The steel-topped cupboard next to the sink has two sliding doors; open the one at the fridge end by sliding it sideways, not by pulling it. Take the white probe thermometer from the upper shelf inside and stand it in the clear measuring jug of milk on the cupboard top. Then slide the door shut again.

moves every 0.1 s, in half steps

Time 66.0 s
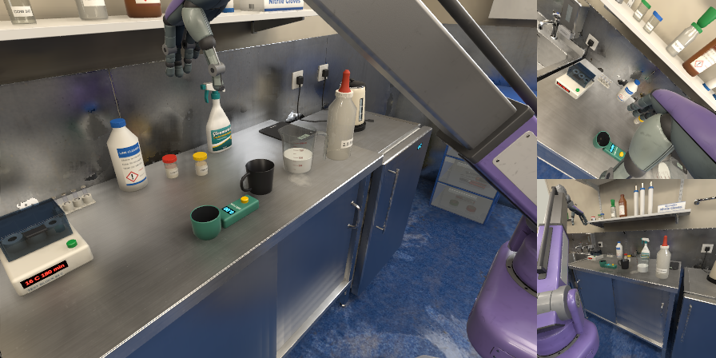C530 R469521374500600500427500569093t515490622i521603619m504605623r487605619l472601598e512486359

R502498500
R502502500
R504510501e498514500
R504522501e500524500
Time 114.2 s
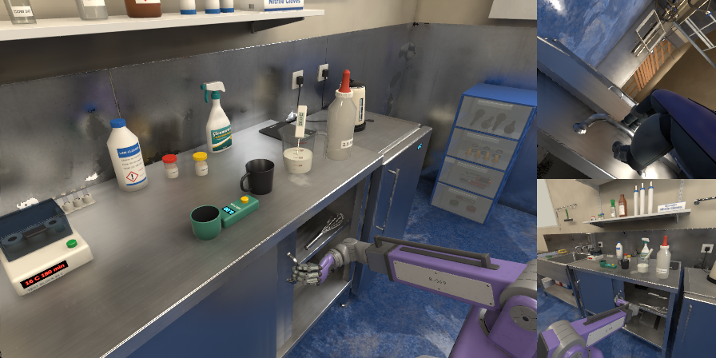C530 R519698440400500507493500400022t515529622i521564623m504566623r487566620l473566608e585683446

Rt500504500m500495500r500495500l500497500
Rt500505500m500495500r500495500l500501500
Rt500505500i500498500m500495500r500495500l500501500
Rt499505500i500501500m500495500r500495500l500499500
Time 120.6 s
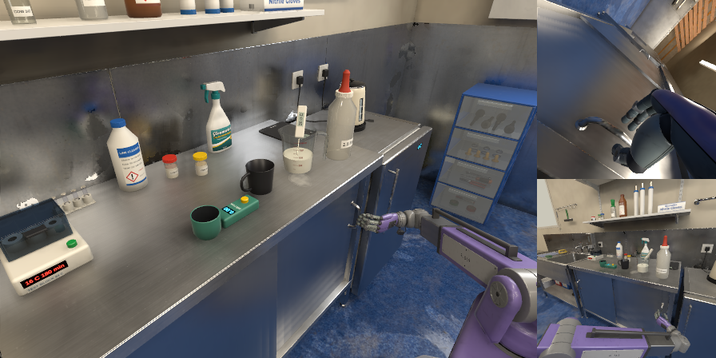C530 R595697512416500555445500416034t515524622i521575623m504571623r487572619l472573608e651684484

R553500457t500492500i500506500m500508500r500508500l500507499
R557498450t500492500i500506500m500508500r500507500l500508499
R557498450l500505499
R545498459i500501500
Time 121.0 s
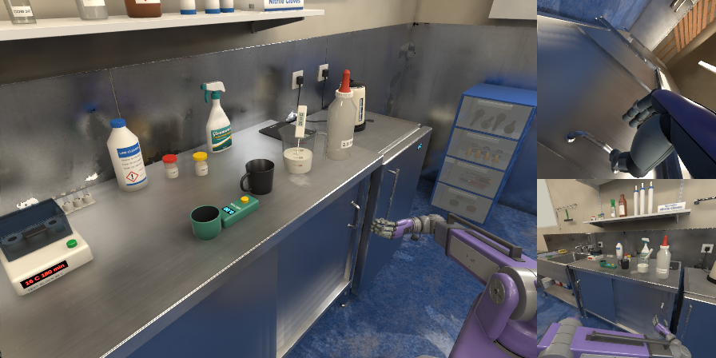C530 R606697502416500555445500416049t514516622i521581623m504579623r487580619l472582606e660684475

R532500469i500499500
R516500483
hold
hold
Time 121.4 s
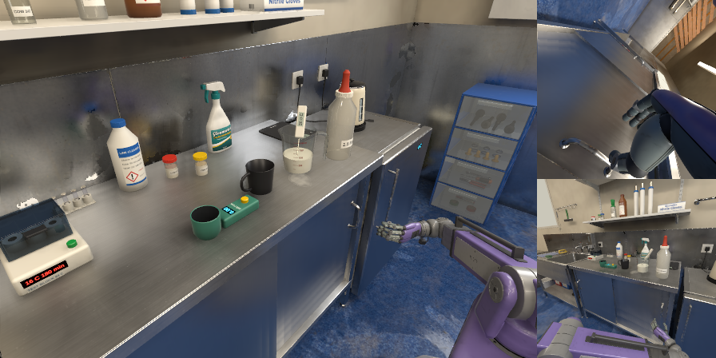C530 R611698497416500555445500416050t514515622i521580623m504580623r487580619l472582606e664684471

R500498500
hold
hold
R498500500
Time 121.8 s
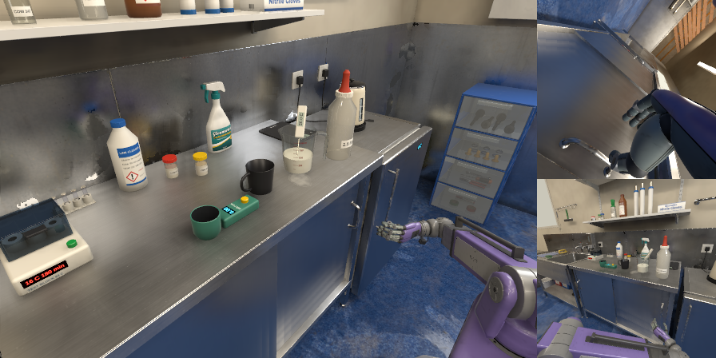C530 R611697497416500554446500416050t514515622i521580623m504580623r487580619l472582606e664684471

hold
hold
hold
hold
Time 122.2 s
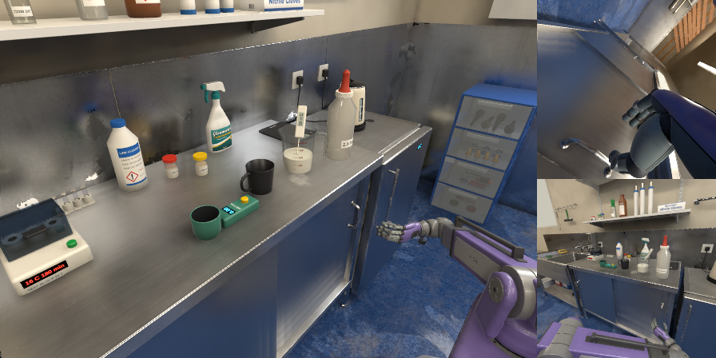C530 R610698497416500554446500416050t514515622i521580623m504580623r487580619l472582606e664684471

hold
hold
hold
hold
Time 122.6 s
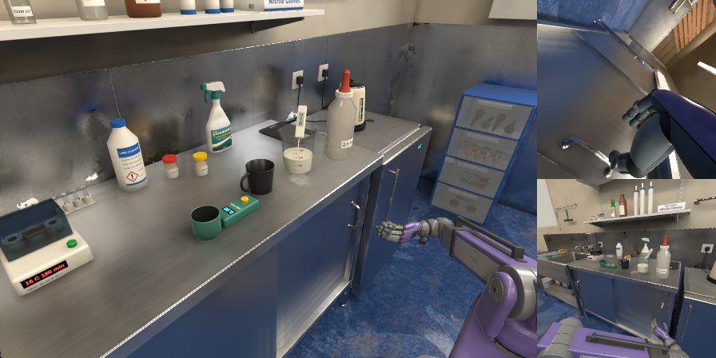C530 R610698497416500554446500416050t514515622i521580623m504580623r487580619l472582606e664684471

hold
hold
hold
hold
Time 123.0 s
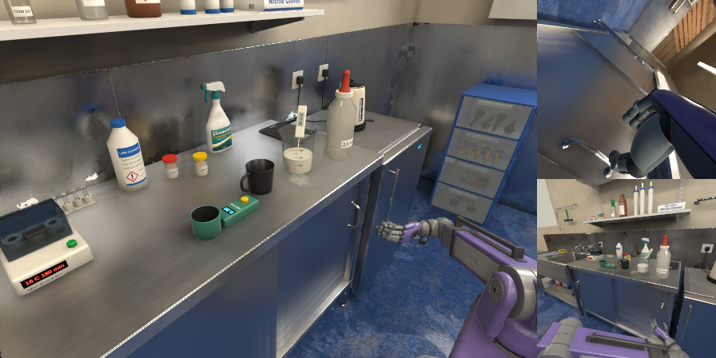C530 R610698497416500554446500416050t514515622i521580623m504580623r487580619l472582606e664684471

hold
hold
hold
hold
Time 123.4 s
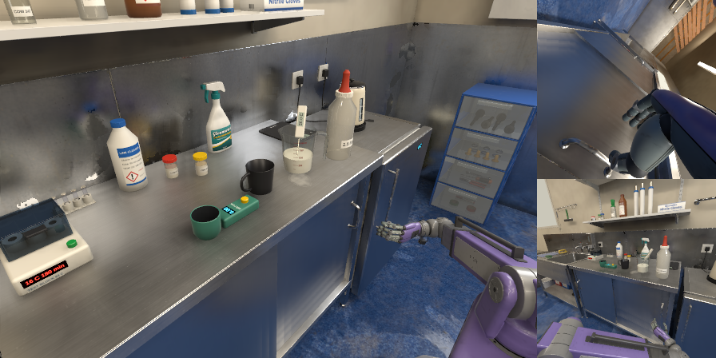C530 R610698497416500554446500416050t514515622i521580623m504580623r487580619l472582606e664684471

done
